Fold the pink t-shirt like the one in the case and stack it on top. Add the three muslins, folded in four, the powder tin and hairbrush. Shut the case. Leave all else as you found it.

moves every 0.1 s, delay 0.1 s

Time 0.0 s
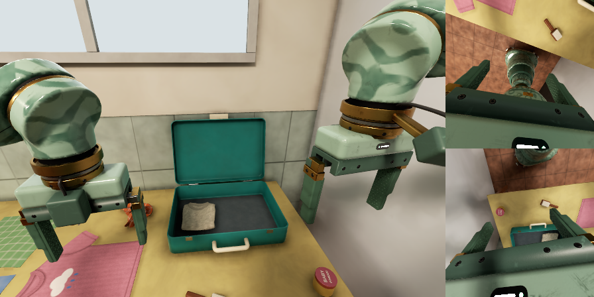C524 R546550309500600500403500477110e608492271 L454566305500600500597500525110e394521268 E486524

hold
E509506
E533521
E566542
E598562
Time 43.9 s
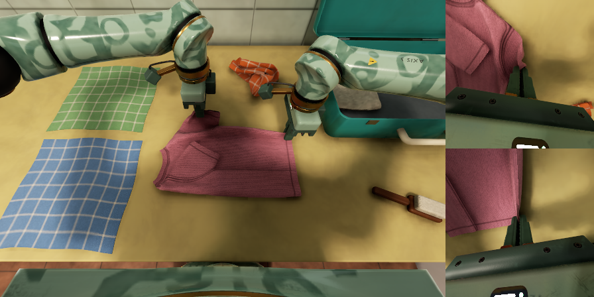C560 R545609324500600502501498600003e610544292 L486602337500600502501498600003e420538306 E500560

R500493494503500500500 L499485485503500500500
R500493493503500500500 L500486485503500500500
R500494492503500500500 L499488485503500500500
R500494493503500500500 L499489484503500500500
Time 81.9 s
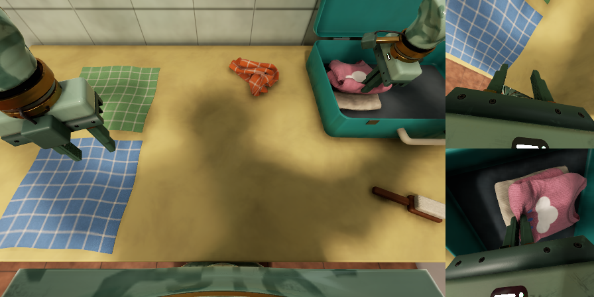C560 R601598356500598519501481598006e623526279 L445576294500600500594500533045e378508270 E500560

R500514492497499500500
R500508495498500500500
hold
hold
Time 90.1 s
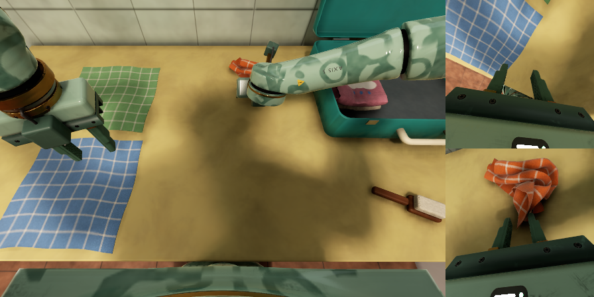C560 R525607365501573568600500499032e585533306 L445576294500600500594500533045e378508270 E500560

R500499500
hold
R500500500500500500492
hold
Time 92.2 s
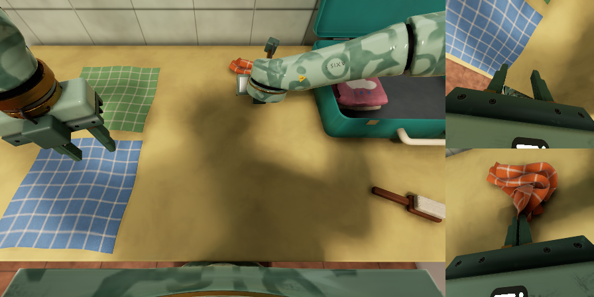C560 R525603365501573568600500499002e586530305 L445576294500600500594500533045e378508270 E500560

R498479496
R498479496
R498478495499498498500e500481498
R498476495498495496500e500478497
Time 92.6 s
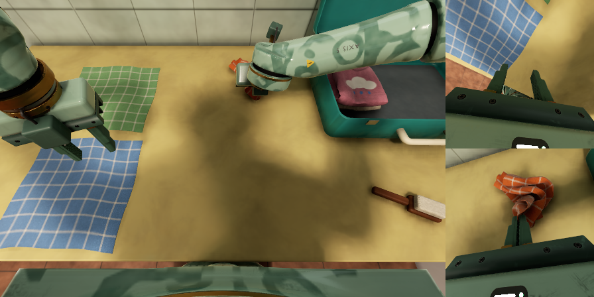C560 R524595363501573568600500499002e586525305 L445576294500600500594500533045e378508270 E500560

R497475494497492494500
R497473493496490492500
R496472491496489492500
R496471490495488492500
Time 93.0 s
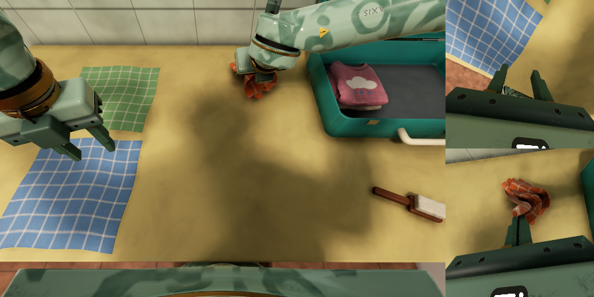C560 R523582360499576564599490513002e587513302 L445576294500600500594500533045e378508270 E500560

R496469490495488491500
R496468490495488491500
R495468489495488491500
R495469489495489491500
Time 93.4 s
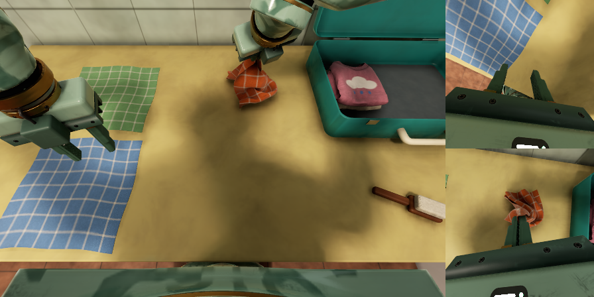C560 R521568356498581558592479532002e586502298 L445576294500600500594500533045e378508270 E500560

R496469489495489491500
R496470490496488491500
R496471490496488492500
R497472491496488492500
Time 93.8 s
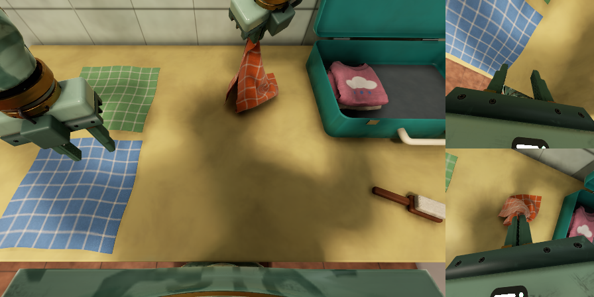C560 R518555351499585552581470550002e584494294 L445576294500600500594500533045e378508270 E500560

R497473491496487492500
R496474491497486493500
R496474492497486493500
R497474492497486493500
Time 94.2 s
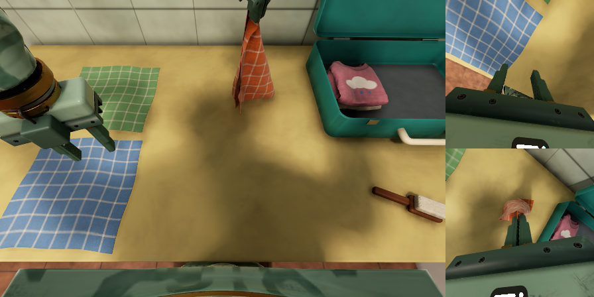C560 R517544347499588548568465565002e583489291 L445576294500600500594500533045e378508270 E500560

R497474492497486494500
R497475492497486494500
R497476492497486493500
R497476492497486493500
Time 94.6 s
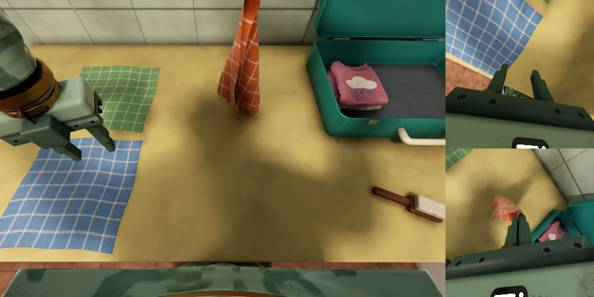C560 R515532344498590543546463581002e580482287 L445576294500600500594500533045e378508270 E500560

R497476492497486494500
R497477492497486494500
R498478492497486493500
R498477493497486493500
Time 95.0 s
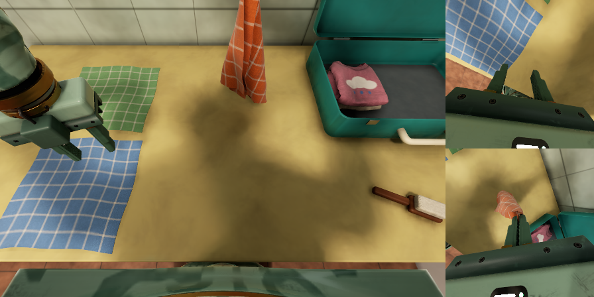C560 R514523341498592539526463589002e578479284 L445576294500600500594500533045e378508270 E500560

R497477493497486493500
R498480493497488494500
R499488495498492496500
R500496498500497499500
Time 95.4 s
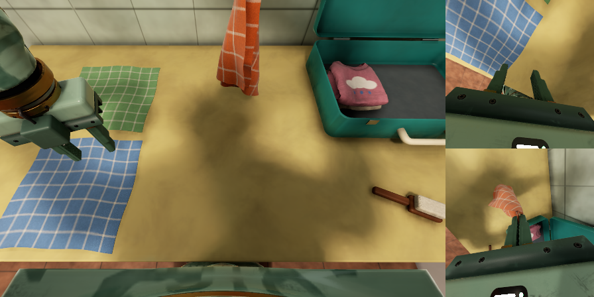C560 R513513337500594534502466594002e573474281 L445576294500600500594500533045e378508270 E500560

hold
R500500500
hold
hold
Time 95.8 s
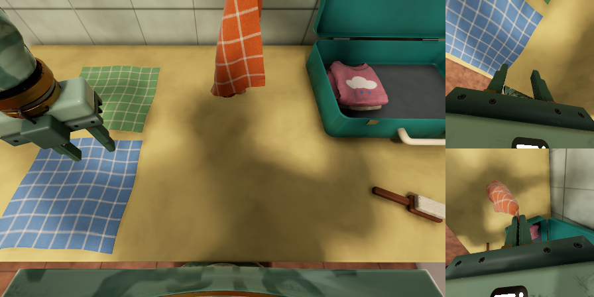C560 R513512337500594534501466594002e573475281 L445576294500600500594500533045e378508270 E500560

hold
hold
hold
hold
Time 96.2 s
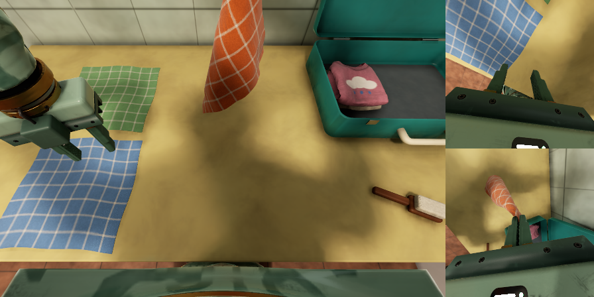C560 R513512337500594534501466594002e573475281 L445576294500600500594500533045e378508270 E500560

hold
hold
hold
hold
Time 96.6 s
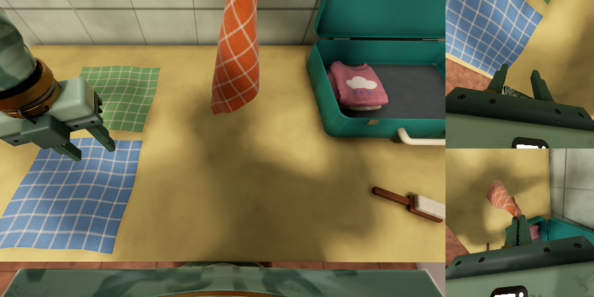C560 R513512337500594534501466594002e573475281 L445576294500600500594500533045e378508270 E500560

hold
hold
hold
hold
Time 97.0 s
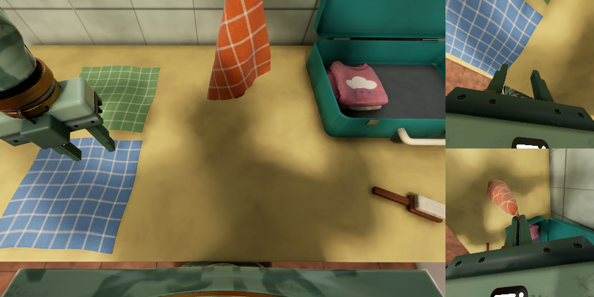C560 R513512337500594534501466594002e573475281 L445576294500600500594500533045e378508270 E500560

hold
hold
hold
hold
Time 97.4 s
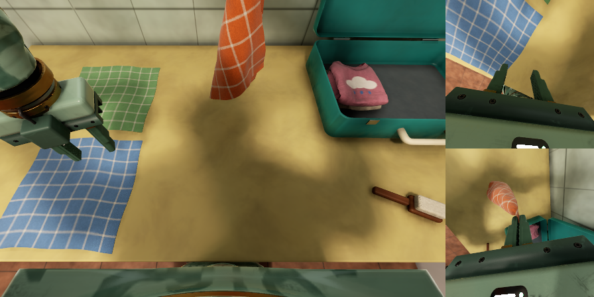C560 R513512337500594534501466594002e573475281 L445576294500600500594500533045e378508270 E500560

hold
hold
E500499
E500486
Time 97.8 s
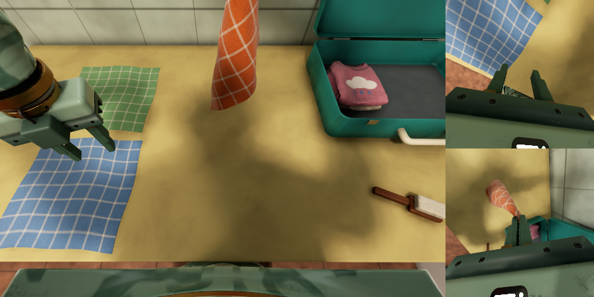C560 R513512337500594534501466594002e573475281 L445576294500600500594500533045e378508270 E500560

E500462
E500439
E500432
E500447
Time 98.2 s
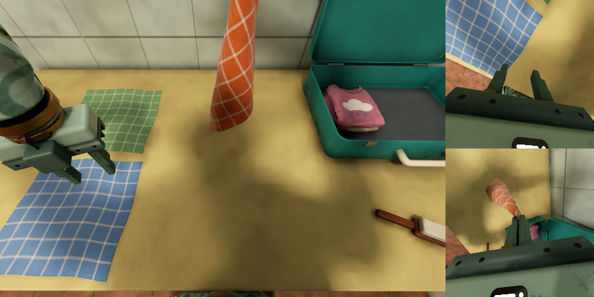C553 R513515335500594534501466594002e573477278 L445578292500600500594500533045e378510268 E500553

hold
hold
hold
hold
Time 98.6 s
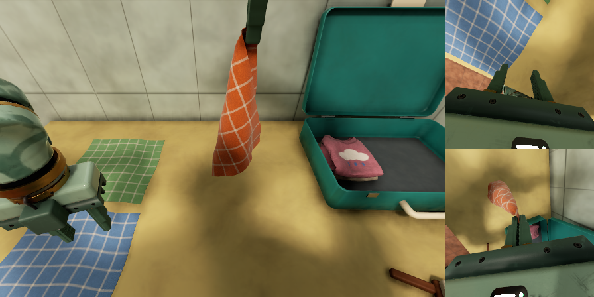C542 R513518333500594534501466594002e573480276 L445582289500600500594500533045e378513266 E500542

hold
hold
hold
hold
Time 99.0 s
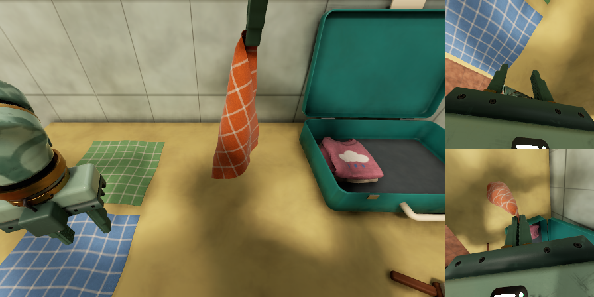C542 R513518333500594534501466594002e573480276 L445582289500600500594500533045e378514265 E500542

hold
hold
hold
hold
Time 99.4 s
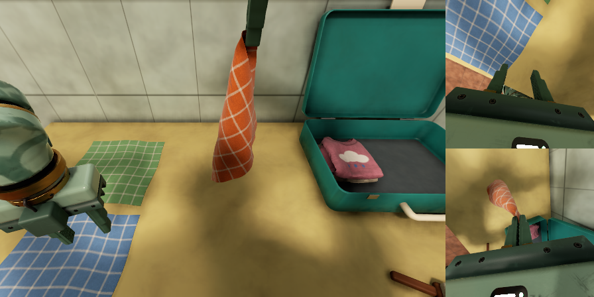C542 R513518333500594534501466594002e573480276 L445582289500600500594500533045e378514265 E500542

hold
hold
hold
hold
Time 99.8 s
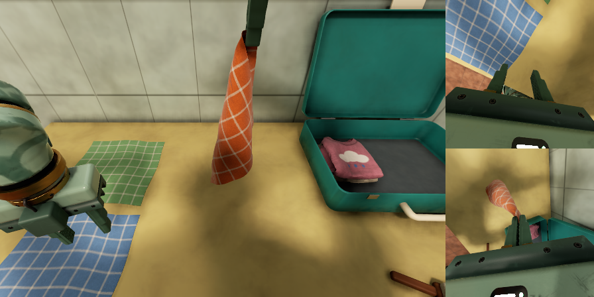C542 R513518333500594534501466594002e573480276 L445582289500600500594500533045e378514265 E500542

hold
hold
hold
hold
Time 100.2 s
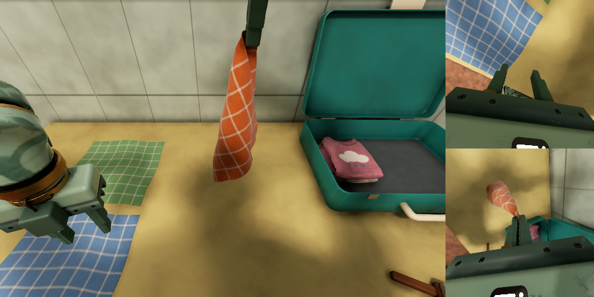C542 R513518333500594534501466594002e573480276 L445582289500600500594500533045e378514265 E500542

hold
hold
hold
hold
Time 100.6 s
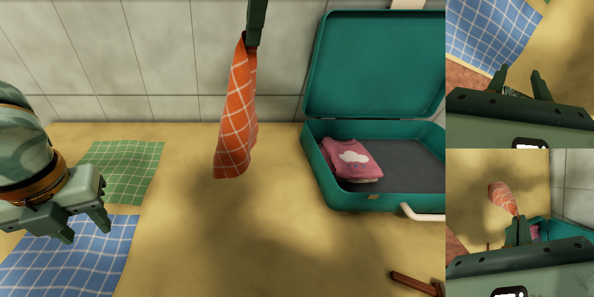C542 R513518333500594534501466594002e573480276 L445582289500600500594500533045e378514265 E500542

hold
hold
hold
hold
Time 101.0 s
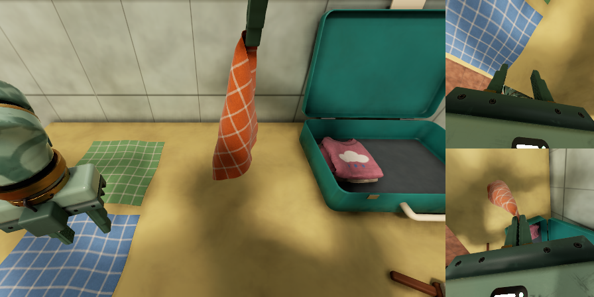C542 R513518333500594534501466594002e573480276 L445582289500600500594500533045e378514265 E500542

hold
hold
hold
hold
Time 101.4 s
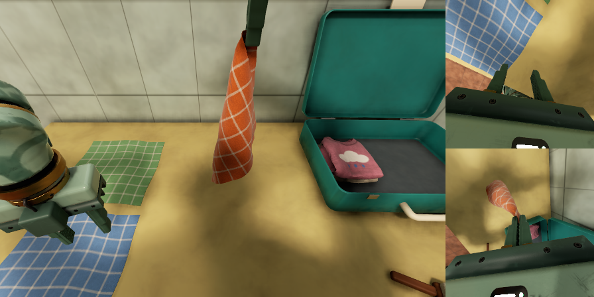C542 R513518333500594534501466594002e573480276 L445582289500600500594500533045e378514265 E500542

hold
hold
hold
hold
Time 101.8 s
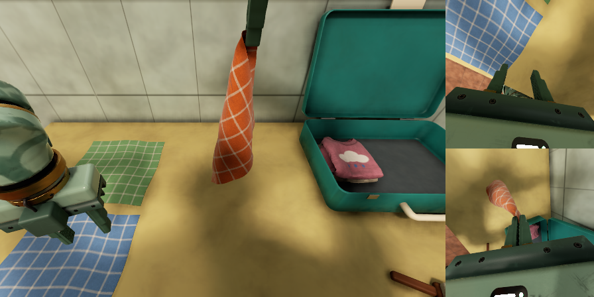C542 R513518333500594534501466594002e573480276 L445582289500600500594500533045e378514265 E500542

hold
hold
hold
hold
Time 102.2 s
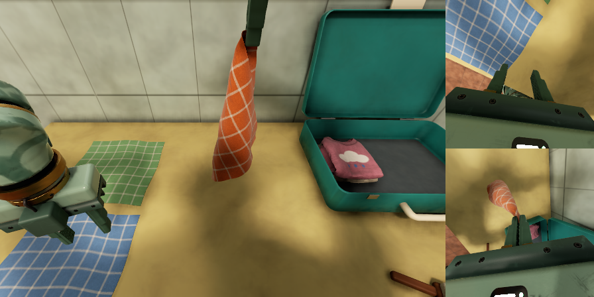C542 R513518333500594534501466594002e573480276 L445582289500600500594500533045e378514265 E500542

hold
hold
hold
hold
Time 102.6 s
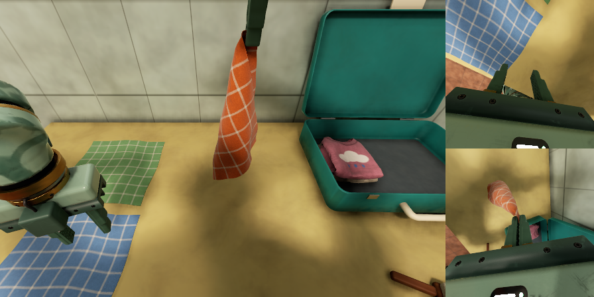C542 R513518333500594534501466594002e573480276 L445582289500600500594500533045e378514265 E500542

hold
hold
R501499499499505501500
R502499499499511502500
R502499500499513503500
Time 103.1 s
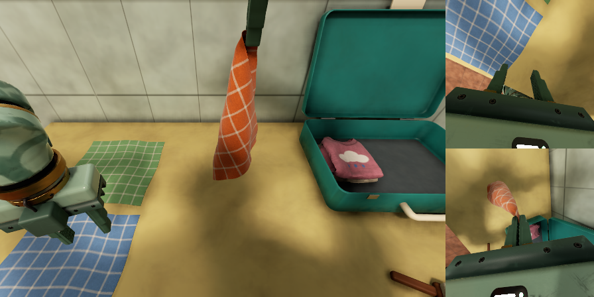C542 R513518333500594534504466594002e573480276 L445582289500600500594500533045e378514265 E500542

R502499499499513503500
R502499499499512502500
R502499499499513502500
R501499499499513503500
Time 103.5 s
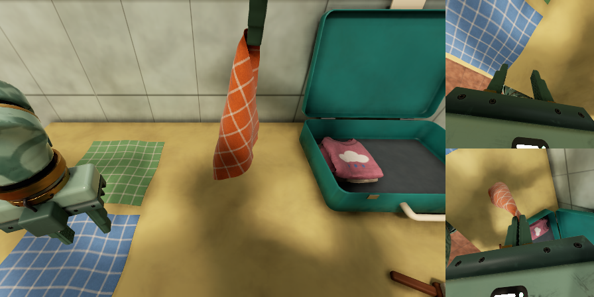C542 R514518333503595532524468592002e571480276 L445582289500600500594500533045e378514265 E500542

R501499499499513503500
R502499499499513503500
R502499499499512503500
R502499499499512503500
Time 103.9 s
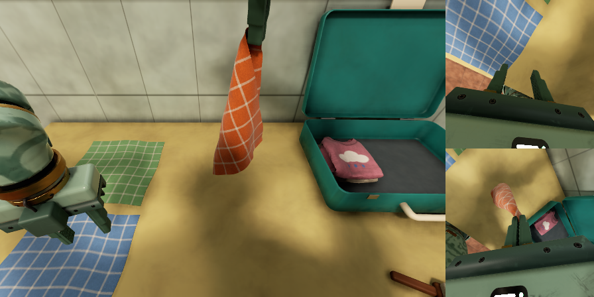C542 R515517332505596529545472585002e570480276 L445582289500600500594500533045e378514265 E500542

R501500499499513503500
R501500499499513502500
R502499499499513502500
R502498499499513503500e497497498
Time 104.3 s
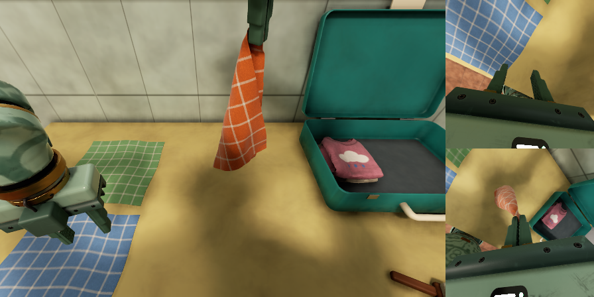C542 R515518332506596526560475576002e569480276 L445582289500600500594500533045e378514265 E500542

R502499499499512503500
R501499499499512503500
R501499499499513503500
R501499499499513503500
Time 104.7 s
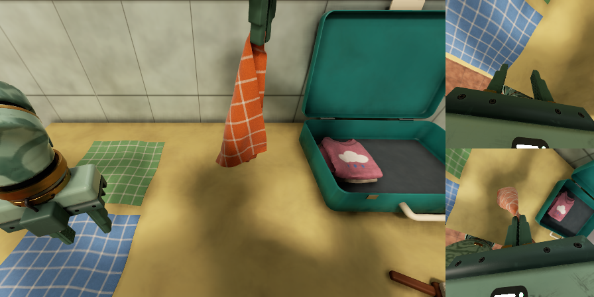C542 R516518332507597523575480563002e568479276 L445582290500600500594500533045e378514266 E500542

R501499499499513503500
R502499499499512502500
R502499499499512502500
R501499499499513503500
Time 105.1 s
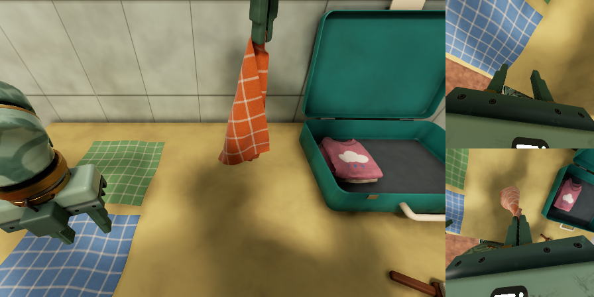C542 R517517332507598520588484545002e567480276 L445582289500600500594500533045e378514266 E500542

R501499499499513503500
R501499499499513503500
R501500499499513503500
R501500499499512503500
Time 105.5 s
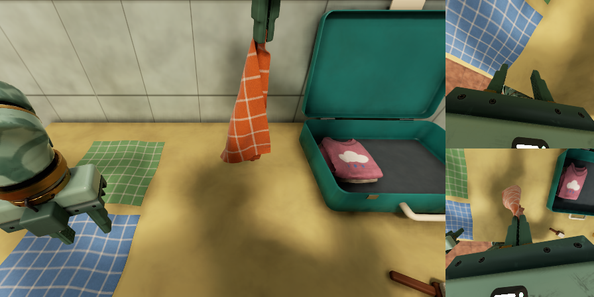C542 R517517332506598517596489527002e567480277 L445582289500600500594500533045e378514266 E500542

R502499499499513503500
R502499499499513503500
R501499499499513502500
R501499499499513502500
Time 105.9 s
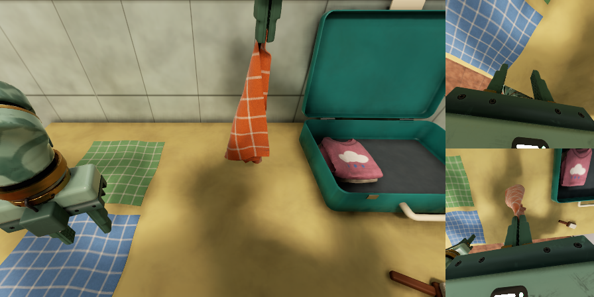C542 R517517332505599514600494508002e567480277 L445582289500600500594500533045e378514266 E500542

R501499499499512503500
R501499499499512503500
R501499499499513503500
R501499499499513503500
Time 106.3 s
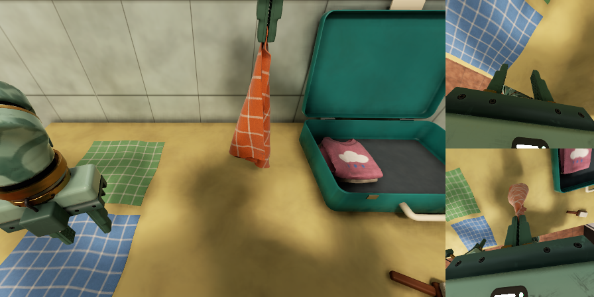C542 R518517332503599512600498491002e567481277 L445582289500600500594500533045e378514266 E500542

R501499499499512503500
R501499499499512503500
R501499499499512502500
R500499499500508501500
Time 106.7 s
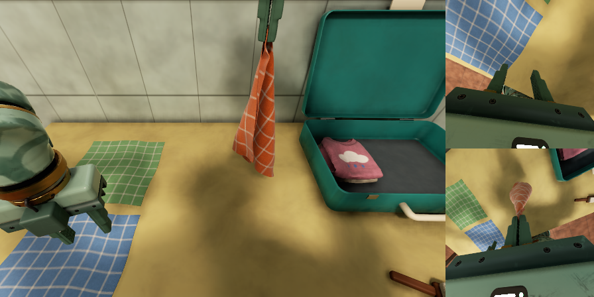C542 R518517332501600509596502472002e568481278 L445582289500600500594500533045e378514266 E500542

hold
R500499499500500500500
hold
hold
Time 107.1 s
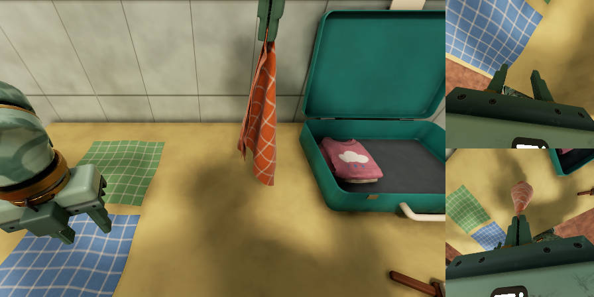C542 R518517331500600509594503465002e568481278 L445582289500600500594500533045e378514266 E500542

hold
hold
hold
hold
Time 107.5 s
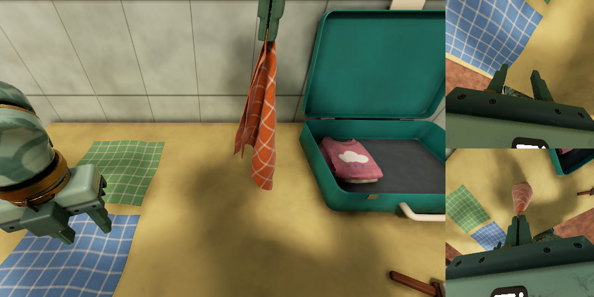C542 R518517331501600509594503465002e568481278 L445582289500600500594500533045e378514266 E500542

hold
hold
hold
hold
